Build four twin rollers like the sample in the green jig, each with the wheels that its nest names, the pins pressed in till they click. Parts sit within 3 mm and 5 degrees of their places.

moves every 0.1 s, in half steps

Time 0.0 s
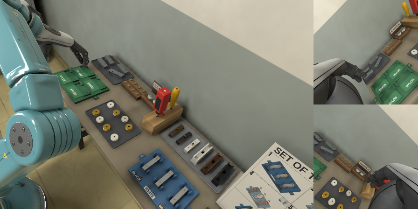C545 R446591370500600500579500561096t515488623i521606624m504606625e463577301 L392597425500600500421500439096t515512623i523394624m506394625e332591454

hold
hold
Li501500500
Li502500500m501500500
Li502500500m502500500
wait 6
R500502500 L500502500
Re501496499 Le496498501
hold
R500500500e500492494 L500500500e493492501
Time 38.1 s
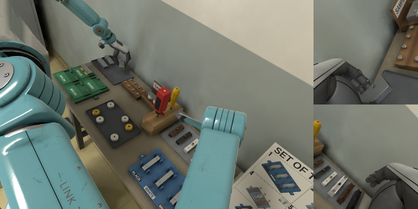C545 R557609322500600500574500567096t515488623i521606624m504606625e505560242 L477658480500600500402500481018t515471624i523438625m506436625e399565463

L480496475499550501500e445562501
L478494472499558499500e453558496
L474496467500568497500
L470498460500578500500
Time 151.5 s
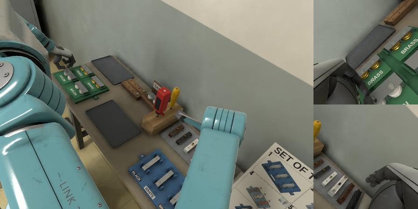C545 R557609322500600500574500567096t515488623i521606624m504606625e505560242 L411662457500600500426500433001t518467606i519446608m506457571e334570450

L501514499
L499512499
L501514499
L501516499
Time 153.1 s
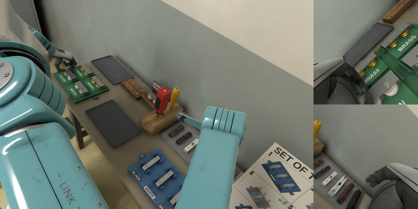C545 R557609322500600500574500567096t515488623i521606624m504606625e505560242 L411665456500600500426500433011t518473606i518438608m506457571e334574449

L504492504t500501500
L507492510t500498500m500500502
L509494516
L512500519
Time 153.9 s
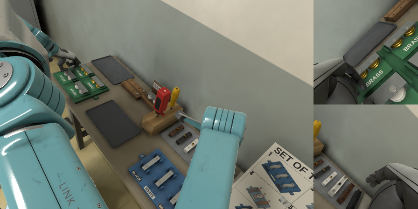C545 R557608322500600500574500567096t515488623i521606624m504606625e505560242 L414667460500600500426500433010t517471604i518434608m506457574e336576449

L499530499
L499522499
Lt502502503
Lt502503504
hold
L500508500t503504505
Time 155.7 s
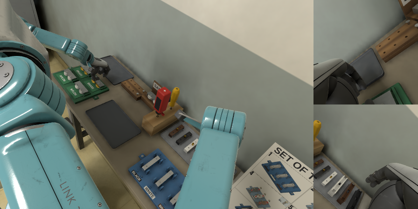C545 R557609322500600500575500567096t515488623i521606624m504606625e505560242 L459662446500600500441500419012t517473606i518434608m506457574e369607445

L628498460501484499500
L627500459501484499500
L628500458501484499500e638512447
L625500460501484499500e632496444
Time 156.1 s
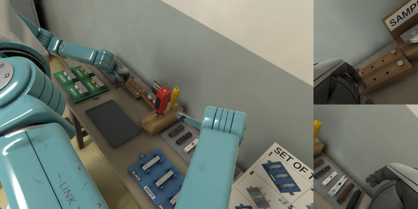C545 R557609322500600500575500567096t515488623i521606624m504606625e505561242 L486662438500600500451500413012t517473606i518434608m506457574e399614435

L617500465500484497500e622484439
L594500470499486499500
L565502480501488499500
L535502491501492499500
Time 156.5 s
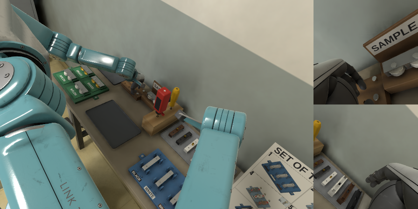C545 R557609322500600500575500567096t515488623i521606624m504606625e505561242 L504663432500600500460500408012t517473606i518434608m506457574e420610423

L513502496
hold
hold
hold
L500518500t500495500i500505500
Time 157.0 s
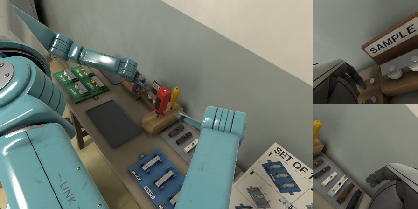C545 R557609322500600500574500567096t515488623i521606624m504606625e505561242 L505663432500600500461500408012t517473606i518434608m506457574e422609422

L499534501499500499500
L497528500i500505500
Li501506500
Lt501498500
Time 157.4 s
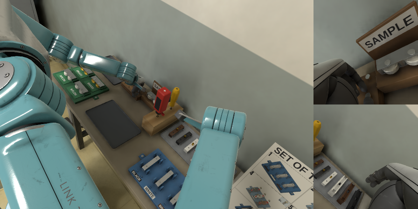C545 R557609322500600500574500567096t515488623i521606624m504606625e505561242 L504668432501600500461500408004t517468607i518440608m506457574e422610420

Li501506500
Lt500497500i500506500
Lt500497500i501506500
Lt500499499i500502499
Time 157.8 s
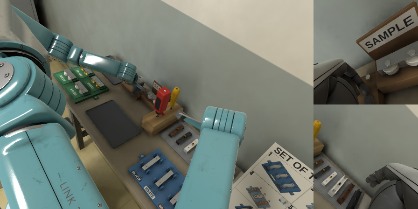C545 R557609322500600500575500567096t515488623i521606624m504606625e505561242 L504667432501600500461500408001t518467608i519445609m506457574e422610420

L500500500i500501498m500500498
L500496500t500499498
L500484500m500500497
L500474500
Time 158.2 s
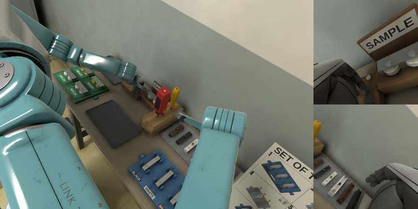C545 R557609322500600500574500567096t515488623i521606624m504606625e505561242 L504666432501600500461500408001t518467607i519445608m506457572e422610421

L483470499500502500500
L452474497500508500500
L412484495500514500500e415526549
L380494492500518500500e384526556
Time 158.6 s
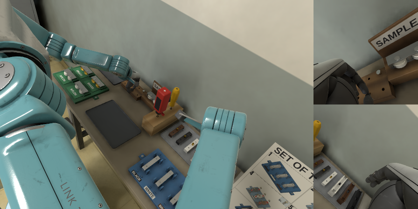C545 R557609322500600500574500567096t515488623i521606624m504606625e505561242 L495660431501600500456501410001t518467606i519445608m506457571e412613427

L360500488500522503500e365520553
L356502486500524503500e360508547
L355504488499524501500e359492543
L356504489499522501500e358474539
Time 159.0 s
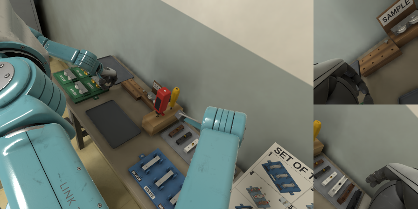C545 R557609322500600500574500567096t515488623i521606624m504606625e505561242 L465660429501600500442501419001t518467606i519445608m506457571e382615438

L369502488499522501500
L389502489499524501500
L415502492500522503500
L442502495500516503500
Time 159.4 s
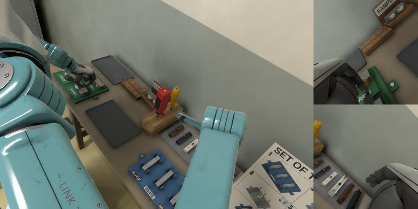C545 R557609322500600500574500567096t515488623i521606624m504606625e505561242 L442661427501600500429501430001t518467606i519445608m506457571e358606443

L469502498499510501500
L489502499500506500500
L497500500500502500500
L500500500
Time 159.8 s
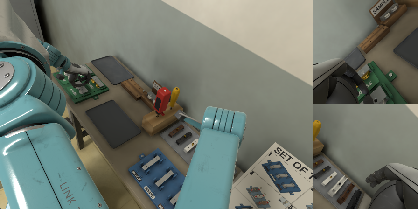C545 R557609322500600500575500567096t515488623i521606624m504606625e505561242 L438661427501600500426500433001t518467606i519445608m506457571e354603444

hold
hold
L501506499
L504512499
L503516497
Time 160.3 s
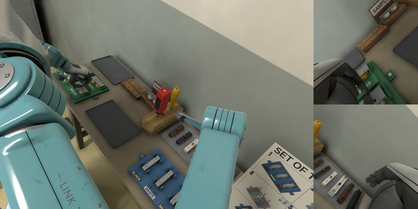C545 R557609322500600500574500567096t515488623i521606624m504606625e505561242 L438662427501600500426500433001t518467606i519445608m506457571e354604444

L501514499
L499514501
L497516503
hold
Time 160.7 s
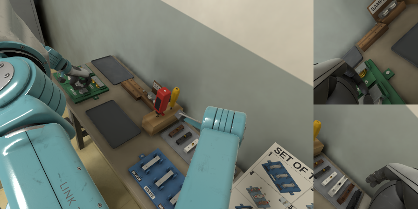C545 R557609322500600500574500567096t515488623i521606624m504606625e505561242 L438665427501600500426501433001t518466606i519445608m506457571e354604443

L497508500
hold
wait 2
L500504500i500501500
L500502500i500501500
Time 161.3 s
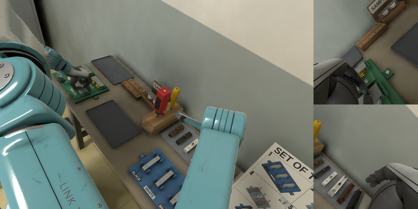C545 R557609322500600500574500567096t515488623i521606624m504606625e505561242 L438665427501600500426500433001t518466606i519445608m506457571e354604443

L500500500t500501500i500499500
Lt500502501i500498500
Lt500503500i500497500
Lt500504500i499495500
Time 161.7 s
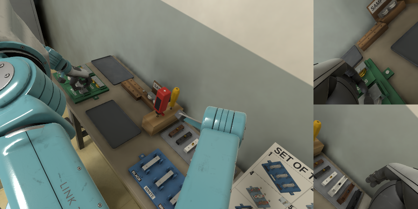C545 R557609322500600500574500567096t515488623i521606624m504606625e505561242 L438665427501600500426500433004t518469606i519442608m506457571e354605443

L499498499t500506500i499491500m500500502
L500496500t500503500i499493500
L504492504m500500502
L508492509m500500502
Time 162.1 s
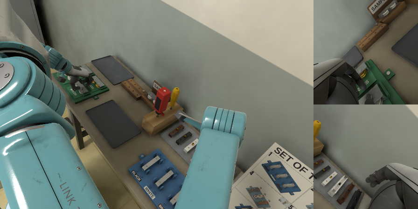C545 R557609322500600500574500567096t515488623i521606624m504606625e505561242 L438664427501600500426500433012t518473606i518434608m506457573e354604443

L512494516
L513500518
L509512513t499500500e511498506
L504524504
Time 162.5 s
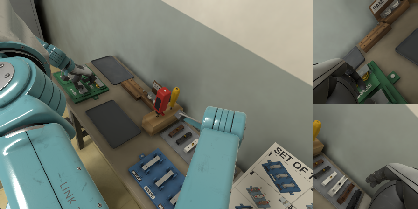C545 R557609322500600500575500567096t515488623i521606624m504606625e505561242 L441665430501600500426500433012t517472605i518434608m506457574e356604444

L500532500
L499536499t500500501
L499530501
L499522501t502501504
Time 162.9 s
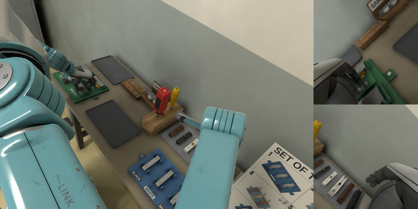C545 R557608322500600500574500567096t515488623i521606624m504606625e505561242 L441668429501600499425500433010t516470603i518434608m506457574e356605444

L497520503501498501500t502502505
hold
Lt503503505
L500512503
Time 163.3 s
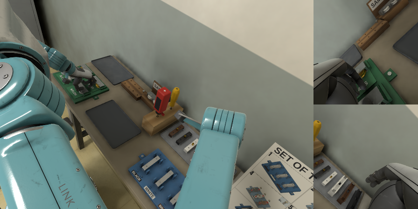C545 R557609322500600500574500567096t515488623i521606624m504606625e505561242 L441668430500600500426500433010t516470604i518434608m506457574e356605444

L500494503t503504506
L499480501t503504506
L499470499t502504504
L517472501500498500500t499500499
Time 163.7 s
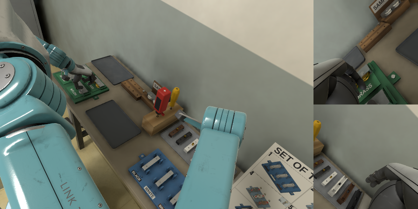C545 R557609322500600500574500567096t515488623i521606624m504606625e505561242 L441663430500600500426500433014t519475610i518434608m506457574e356604445

L552486507500492500500t498498497
L590498514500486500500e587536489
L620502514500482500500e617542481
L637500515500478500500t500499499e635536471
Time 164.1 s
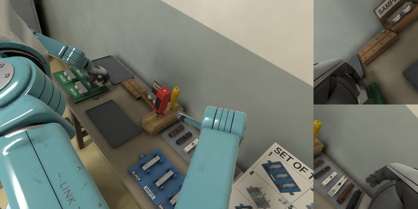C545 R557609322500600500575500567096t515488623i521606624m504606625e505561242 L461663432500600499434499425012t517473607i518434608m506457574e373611442

L641500516501476499500e641526463
L642498518501476499500e641510460
L642500518501478499500e641494454
L636500518501478499500e638478447
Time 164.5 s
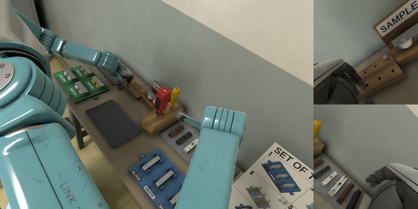C545 R557609322500600500575500567096t515488623i521606624m504606625e505561242 L491663436499600499448499415011t517472606i518434608m506457574e403613434

L628500517501478499500e631464442
L607502515501480499500
L575502508501484499500
L542502505501488499500e551468473
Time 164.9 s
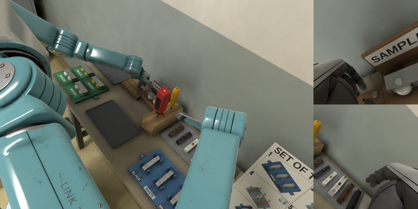C545 R557609322500600500575500567096t515488623i521606624m504606625e505561242 L511663438499600499460499409011t517472606i518434608m506457574e427605422

L518500505
L504500504500498497500
hold
hold
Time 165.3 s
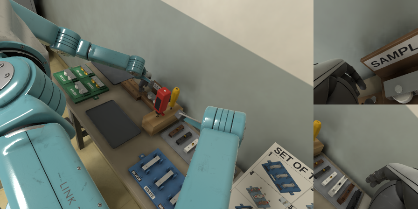C545 R557609322500600500574500567096t515488623i521606624m504606625e505561242 L512663439500600499461500408011t517472606i518434608m506457574e430603421

L500518497t500498500i500502500e501498499
L500532497501502499500t500495500i500505500e504496496
L499524499e503498497
Li501505500
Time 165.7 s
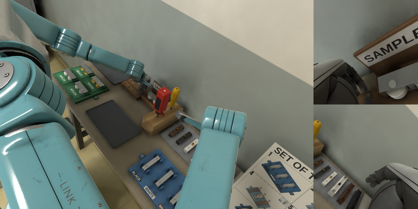C545 R557609322500600500575500567096t515488623i521606624m504606625e505560242 L512667438501600500460500408005t518468606i518438608m506457574e430602421

Lt500498500i501505500
Li501505500
Lt500498500i500505500
Lt500497500i500505500
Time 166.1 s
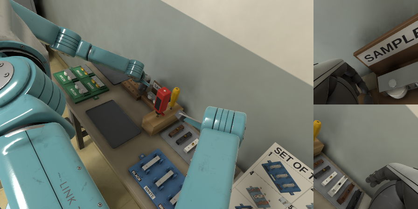C545 R557609322500600500575500567096t515488623i521606624m504606625e505560242 L512667438501600500460500408001t517466607i518444608m506457574e430602421

Lt500500499i500501500
L500500500i500501499m500499499
L500496500m500500498
L500486500t500498499i500503498m500500497e502490514
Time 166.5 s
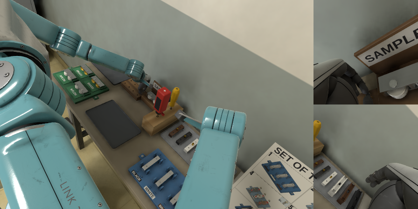C545 R557609322500600500574500567096t515488623i521606624m504606625e505560242 L512667438500600500461500408001t517466606i519444608m506457573e430602421

L500474500i500502499e502490520
L483470499500502500500e480504529
L452474497500506500500i500501500m500500499
L414482497500510500500t500496501i500503501m500500503
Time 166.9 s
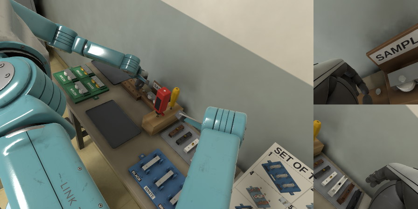C545 R557609322500600500574500567096t515488623i521606624m504606625e505561242 L505661438501600501458501409000t517464605i519447607m507457571e425603428

L381492496501516501500t500496501
L363500494500520503500t500496501i500502500
L356502492499520501500t500496500e363512560
L356502492499518501500t500500499e362496553
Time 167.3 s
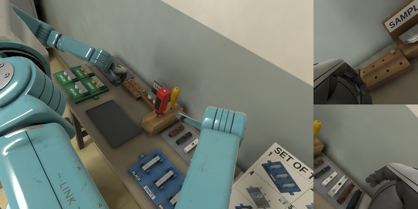C545 R557609322500600500574500567096t515488623i521606624m504606625e505561242 L477660437501600501446502416000t517460607i519448608m507457574e398609441

L357502493499518501500t500499499i500503499m500500499e363482545
L357504493499520501500m500500498e363470536
L357504493500520503500m500500498e364456528
L370502493500520503500m500499498
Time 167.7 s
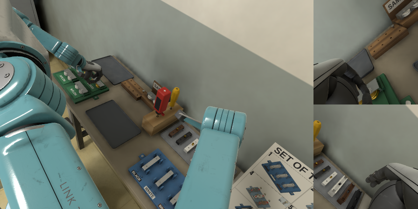C545 R557608322500600500574500567096t515488623i521606624m504606625e505561242 L447661435501600501435501424000t517461606i519449608m507457572e369603449

L390500494499520501500
L417502497499518501500
L445502498499514501500
L472502498500508500500
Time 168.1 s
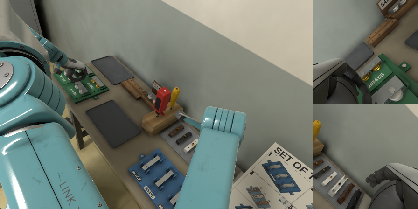C545 R557609322500600500574500567096t515488623i521606624m504606625e505560242 L431661435501600500426501433000t517461606i519449608m507456571e351592451

L489502499
L497500500m500500499
hold
hold
L523500501499496501500
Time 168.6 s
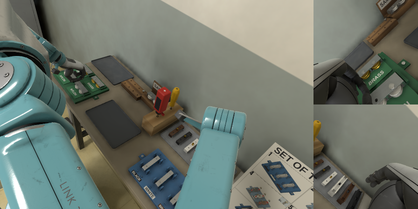C545 R557609322500600500575500567096t515488623i521606624m504606625e505560242 L430661435501600501426501433000t517461606i519449608m507456570e349591451

L548502503499492501500t501502500i500497499m500500501
L585502505500486500500t500507501i499490499m499500502
L614504505500482500500t500510500i498486500m499501504e610560491
L633504505500480500500t500509500e631556485
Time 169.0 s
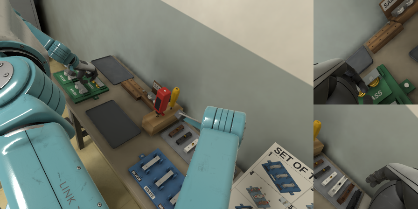C545 R557609322500600500575500567096t515488623i521606624m504606625e505560242 L447662435500600500432500426003t517467607i518440607m506456572e365601450

L640502506500482500500i499494500m500500502e637546477
L640502506500482500500e636534467
L640502506500480500500e637520458
L640502506501480499500e636506451
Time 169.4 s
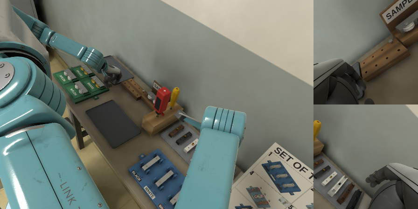C545 R557609322500600500575500567096t515488623i521606624m504606625e505561242 L476662437499600499444499417011t518472607i517434608m506457574e394608443

L640504506501482499500e634492442
L633504507501482499500e630480435
L620502508501482499500
L589502506501484499500
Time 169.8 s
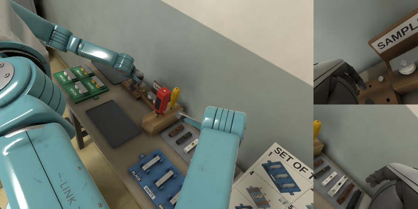C545 R557609322500600500575500567096t515488623i521606624m504606625e505561242 L504663438499600499455499410012t518472607i517434608m506457574e422604430

L556504503501488499500e562470458
L527504503e531480480
hold
hold
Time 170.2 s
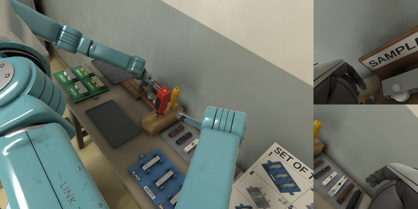C545 R557609322500600500574500567096t515488623i521606624m504606625e505561242 L512663438499600499460499408012t518472607i517434608m506457574e431600424

hold
L499500501
hold
hold
